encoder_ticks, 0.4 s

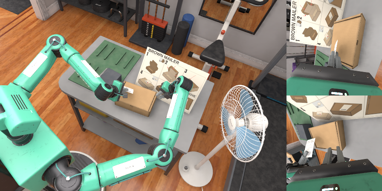R joints 84 30 -63 59 -76 102 14, 722 -195 176, -18 48 -86, 30 -80 -52, 16. L joints 104 16 -99 112 -128 86 21, 608 -26 175, 75 -1 -66, -65 -20 -74, 0. Torso joints 517. Base. Camera 107 -532 1192, 45 33 -83, 68 -73 7
3006,2384,1332,2722,1185,3210,2203,16,3235,2232,923,3317,593,3027,2288,0,517,0,0,2048

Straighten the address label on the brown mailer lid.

3013,2299,1310,2615,1156,3188,2157,0,3191,2207,862,3273,351,2924,2313,0,517,0,0,2048
